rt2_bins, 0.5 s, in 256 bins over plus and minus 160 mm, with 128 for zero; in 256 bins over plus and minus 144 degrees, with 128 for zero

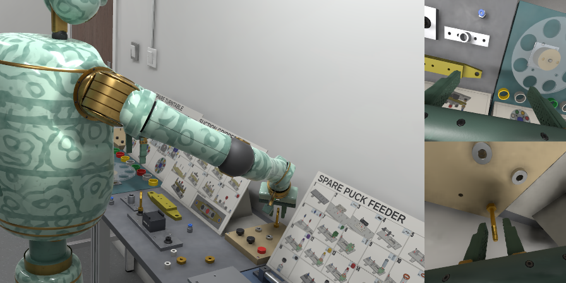R 639 -257 69, 43 30 -85, -57 82 0, 26. L 436 241 147, 0 0 -100, 18 98 0, 110. Base. Camera -519 -1181 741, 65 70 -30, 75 -66 7

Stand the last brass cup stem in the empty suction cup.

0 128 127 128 128 128 128 255 128 128 128 128 128 128 0 128 128 128
